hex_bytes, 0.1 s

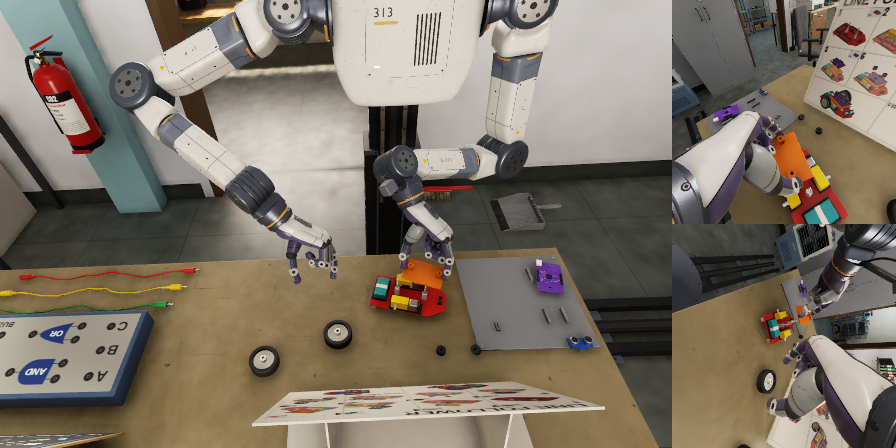R -87 664 533, 3 88 -48, 99 5 15, 39, tips 15 10 124, 15 84 126, 6 44 74, -10 40 66, -21 39 59. L 140 674 546, -20 88 -44, -91 0 41, 47, tips 15 -5 124, 15 -90 125, 6 -44 71, -10 -40 63, -21 -40 57. Base. Camera 771, -5 70 72, 100 7 0

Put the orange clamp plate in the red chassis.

8008008008008008009848008008008008008008008008008008008008008008007FD8348398307FD7A8ACC800800800800800800800800800800800800800800800800800800
